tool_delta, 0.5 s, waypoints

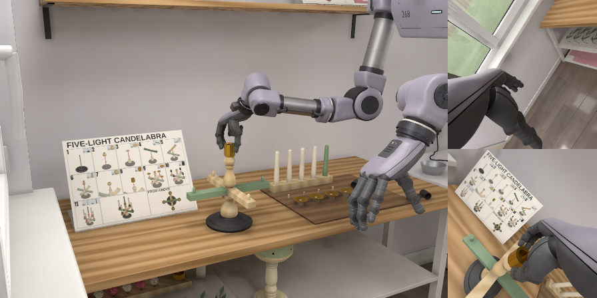R 19 353 1353, 0 100 0, -66 0 75, 44, tips 15 17 124, 23 76 125, 5 76 125, -11 40 66, -27 38 60. L 295 315 731, 17 97 -14, 98 -16 13, 96, tips 15 12 123, 26 -105 124, 5 -106 125, -16 -106 122, -40 -102 103. Base. Camera 618, 0 26 97, 100 0 0

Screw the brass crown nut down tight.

R500499500500500501479t500512500i499490500m500489500r500500500l500500500 L500500500 B500500500
